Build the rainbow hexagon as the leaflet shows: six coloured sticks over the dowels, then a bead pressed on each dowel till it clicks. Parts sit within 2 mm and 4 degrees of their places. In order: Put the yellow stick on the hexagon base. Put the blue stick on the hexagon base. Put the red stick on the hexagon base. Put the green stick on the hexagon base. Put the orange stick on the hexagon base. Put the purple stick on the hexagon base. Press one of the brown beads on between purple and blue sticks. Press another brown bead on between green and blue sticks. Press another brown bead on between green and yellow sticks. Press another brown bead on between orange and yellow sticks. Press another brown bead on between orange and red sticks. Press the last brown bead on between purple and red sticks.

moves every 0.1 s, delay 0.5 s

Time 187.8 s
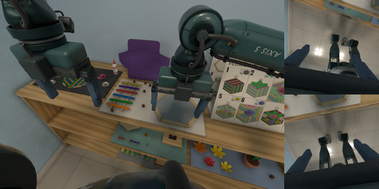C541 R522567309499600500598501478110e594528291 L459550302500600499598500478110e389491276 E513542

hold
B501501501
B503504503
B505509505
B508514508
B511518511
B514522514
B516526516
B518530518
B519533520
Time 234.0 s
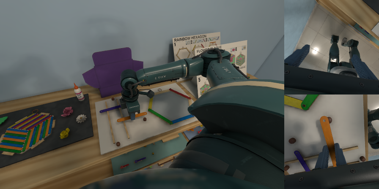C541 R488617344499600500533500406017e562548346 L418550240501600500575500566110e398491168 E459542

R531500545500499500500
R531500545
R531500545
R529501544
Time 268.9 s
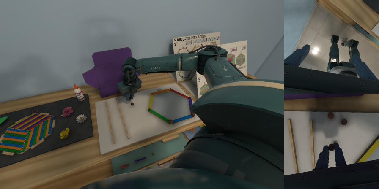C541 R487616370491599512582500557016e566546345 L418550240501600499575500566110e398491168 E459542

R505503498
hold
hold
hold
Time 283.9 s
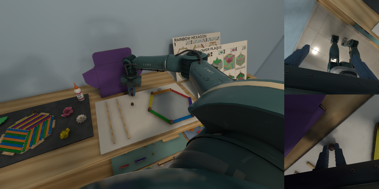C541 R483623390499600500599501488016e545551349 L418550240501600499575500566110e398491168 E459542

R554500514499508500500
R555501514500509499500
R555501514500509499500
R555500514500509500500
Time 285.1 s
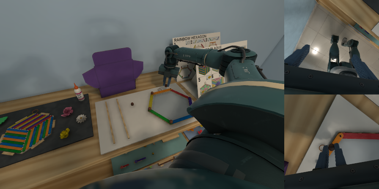C541 R540617405499600500590501456016e575545341 L418550240501600500575500566110e398491168 E459542

hold
hold
hold
R499500499
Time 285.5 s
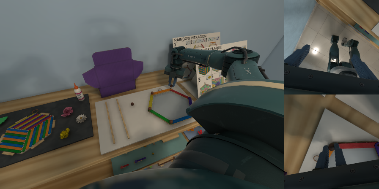C541 R547619407500600500587500451016e577546340 L418550240501600500575500566110e398491168 E459542

R498500497
R497501495
R497501494500500501500
R497501495
R499501497
R499502499
R500503500
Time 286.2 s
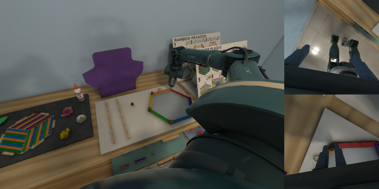C541 R546619406500600500587500451016e578545340 L418550240501600499575500566110e398491168 E459542

R500504501
R501504501
R500505501
R500505500
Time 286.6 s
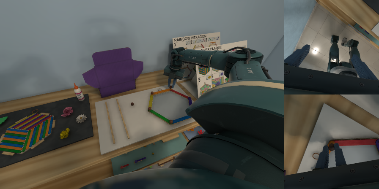C541 R545620404499600500587501451016e579545339 L418550240501600499575500566110e398491169 E459542

hold
hold
R500504500e498497502
R500507500
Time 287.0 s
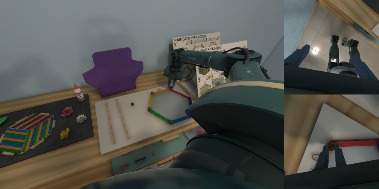C541 R546621404499600500587501452016e578546339 L418550240501600499575500566110e398491168 E459542

R500509500
R500511500
R500512500
R500510500
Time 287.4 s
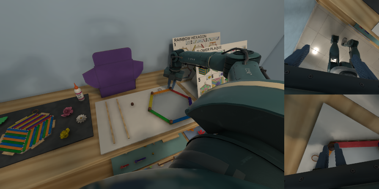C541 R545622404499600500587501452016e578546340 L418550240501600500575500566110e398491169 E459542

hold
R500508500
hold
hold
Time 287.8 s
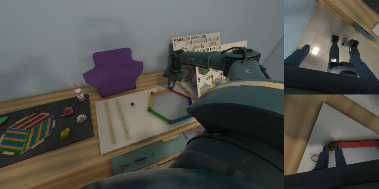C541 R546623405499600501587501451016e577545341 L418550240501600500575500566110e398491169 E459542

R500504500
R500501500500500500510
hold
R500500500500500500500
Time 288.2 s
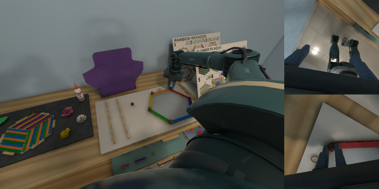C541 R546623405499600500587501451016e577545341 L418550240501600500575500566110e398491169 E459542

hold
R500498500
R500491500
R499484499
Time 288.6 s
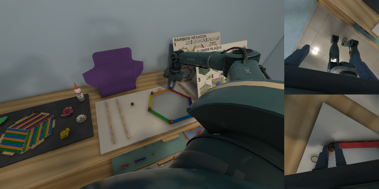C541 R545623404499600500587501452025e578545340 L418550240501600499575500566110e398491168 E459542

R493484496500502499500
R484490492501503499500
R473495486502505499500
R465497481502506498500
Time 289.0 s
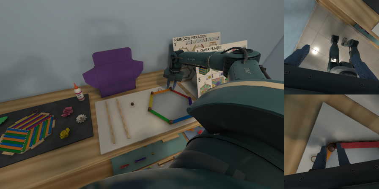C541 R545623404499600500588501452026e578545340 L418550240501600499575500566110e398491168 E459542

R459498478502507498500
R456500477501507498500
R455500476501506498500
R456500476502506498500
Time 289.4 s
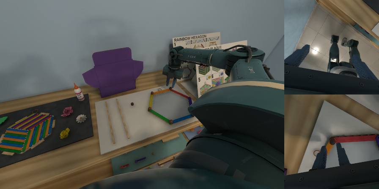C541 R541617402500600501586500449026e579544339 L418550240501600499575500566110e398491168 E459542

R456500476502507499500
R455500476502507499500
R456500476502507498500
R455501476502506498500e469503511
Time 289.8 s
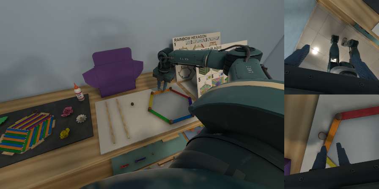C541 R524617393503600504581500441026e575544341 L418550240501600499575500566110e398491169 E459542

R457502477502506498500e468501510
R461505479502506498500
R469509484501506499500
R479513489501505499500
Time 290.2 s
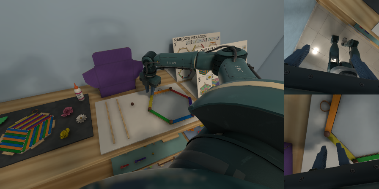C541 R508617384506600506575500434026e569546344 L418550240501600499575500566110e398491169 E459542

R490510494
hold
R500500500
hold
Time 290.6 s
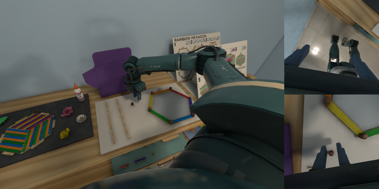C541 R488618374510599509568500427026e553548349 L418550240501600499575500566110e398491169 E459542

hold
R500503500
R500505501
R500509500
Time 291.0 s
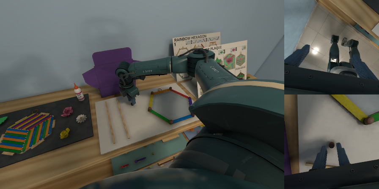C541 R484621371510599509566500425026e550549349 L418550240501600499575500566110e398491168 E459542

R499511500
R500509500
R500504500
R500501500
R500501500500500500474
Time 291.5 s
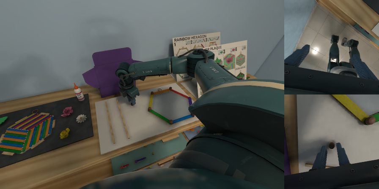C541 R484623372510599509566500425026e550550349 L418550240501600500575500566110e398491168 E459542

hold
R500500500
hold
R500499500
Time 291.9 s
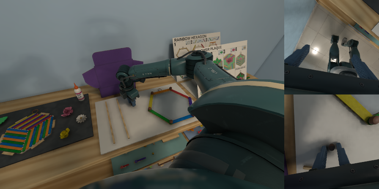C541 R484625372510599509566500425026e549551349 L418550240501600500575500566110e398491168 E459542

R500493500
R501487500500501500500
R509482501500502500500
R519481503500503500500
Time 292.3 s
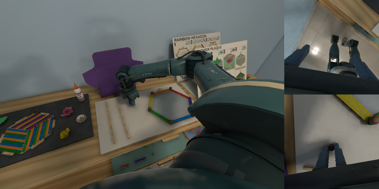C541 R484626372510599509566500425016e549551349 L418550240501600500575500566110e398491168 E459542

R534484505500505500500
R545490506500505500500
R553495507499506500500
R555499507499506500500
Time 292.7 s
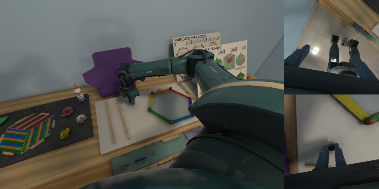C541 R486621372510599509565500424016e551549349 L418550240501600499575500566110e398491168 E459542

R556501508500506500500
R557501508500506500500
R556500508500506500500
R556500508500506499500
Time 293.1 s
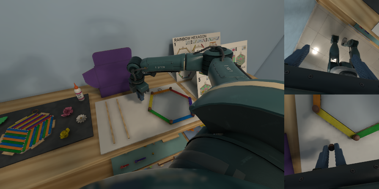C541 R503616374511599508559500420016e566546345 L418550240501600499575500566110e398491168 E459542

R556500507500506499500
R556500508500506500500
R556500508500506500500
R556501508500506500500
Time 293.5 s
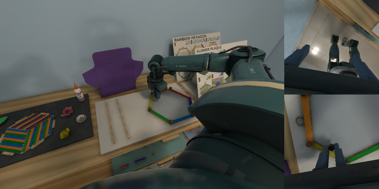C541 R526616378511599507552500415016e583543337 L418550240501600500575500566110e398491168 E459542

R553502508500505500500
R550503507500505500500
R540506505500505499500
R527508504500504500500
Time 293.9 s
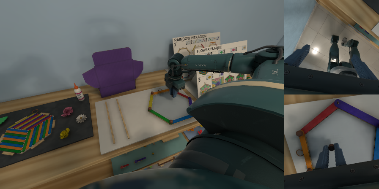C541 R550616381512599506545500411016e594539327 L418550240501600500575500566110e398491168 E459542

R514506502500503500500
hold
hold
hold
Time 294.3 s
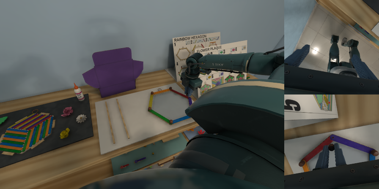C541 R570617384513599505538500407016e600537321 L418550240501600500575500566110e398491169 E459542

R499500500
R496500499
R494500498
R494500498
R494500498
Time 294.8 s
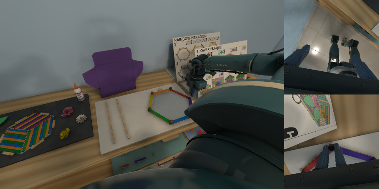C541 R574619384513599505535500407016e600536320 L418550240501600500575500566110e398491168 E459542

R496501499
R498502500
R500503500
R501504500
R501504500
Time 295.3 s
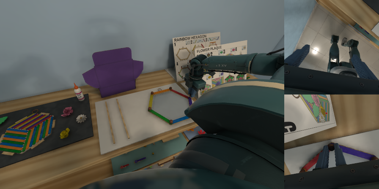C541 R571619384513599505535500407016e600536321 L418550240501600499575500566110e398491169 E459542

R500505500
R500505500
R500504500
hold
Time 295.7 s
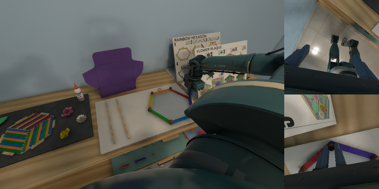C541 R571620383513599505536500407016e600537321 L418550240501600499575500566110e398491168 E459542

hold
hold
R500503500
R500506500
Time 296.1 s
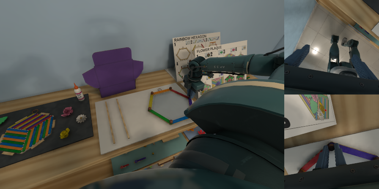C541 R571622383513599505536500407016e599537322 L418550240501600499575500566110e398491168 E459542

R500508500
R500510500
R500511500499499500500
hold
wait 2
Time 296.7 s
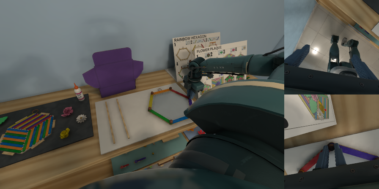C541 R571622384513599505535501406016e599537322 L418550240501600500575500566110e398491169 E459542

R500504500
R500501500500500500510
R500500500
R500500500
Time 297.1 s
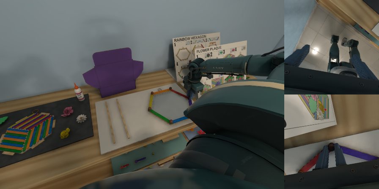C541 R571623384513599505536500407016e599537323 L418550240501600500575500566110e398491169 E459542

hold
R500498500
R500491500
R500483499500500501540
R499481495499500501540e507499492
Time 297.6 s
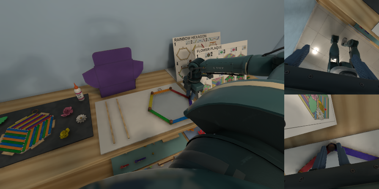C541 R571623383513599505536500407026e599537322 L418550240501600499575500566110e398491168 E459542

R497481491499500502540e509499489
R495475484498500503540e512498483
R494468478498500504533
R494462474498500505500
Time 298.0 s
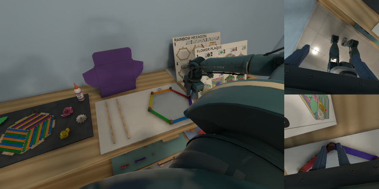C541 R571620383513599505536500407029e600536321 L418550240501600499575500566110e398491168 E459542

R494460473498500504500
R494460473498500504500
R494463475498499504500
R495471480498499504500
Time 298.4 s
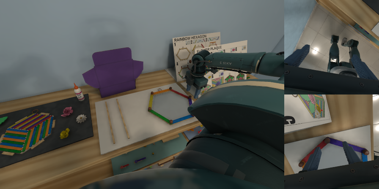C541 R570611378510599504536500407061e603536317 L418550240501600499575500566110e398491168 E459542

R496481486498500503500e504502491
R498491493e502504496
R499497498
hold
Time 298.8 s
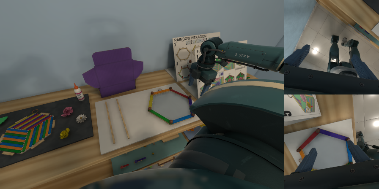C541 R567595368504600502536500407080e608534307 L418550240501600499575500566110e398491169 E459542

hold
hold
hold
hold
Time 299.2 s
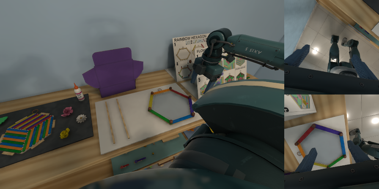C541 R566587363500600500536500407080e610534302 L418550240501600500575500566110e398491168 E459542

hold
hold
hold
hold
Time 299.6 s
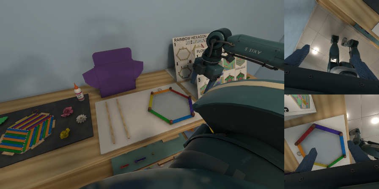C541 R566588363500600500536500407080e610534302 L418550240501600499575500566110e398491168 E459542

hold
hold
hold
hold
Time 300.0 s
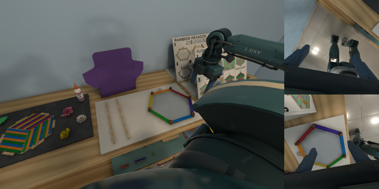C541 R566588363500600500536500407080e610534302 L418550240501600499575500566110e398491169 E459542

done
